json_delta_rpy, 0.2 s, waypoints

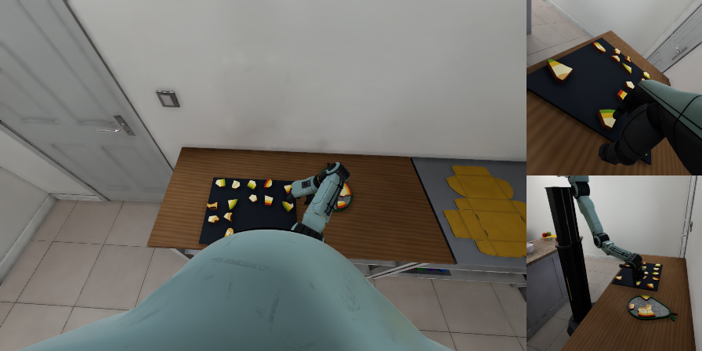R 548 -135 910, 0 -1 -100, 1 100 -1, 35, tips 19 19 149, 20 93 150, 8 52 90, -13 49 80. Base. Camera 100 5 1802, 55 4 -83, 7 -100 0

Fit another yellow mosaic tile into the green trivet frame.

{"arm": {"position": {"x": -3.2, "y": 33.0, "z": -4.1}, "rotation": {"roll": 0.5, "pitch": 0.0, "yaw": 11.5}, "thumb": {"thumb_x": 0.1, "thumb_y": 0.0, "thumb_z": 0.0}, "index": {"index_x": -0.5, "index_y": 0.3, "index_z": 0.0}, "middle": {"middle_x": -0.8, "middle_y": -0.3, "middle_z": -0.3}, "ring": {"ring_x": 0.0, "ring_y": 0.0, "ring_z": 0.1}}, "base": {"forward": -0.1, "left": 0.0, "turn_left": 0.0}}
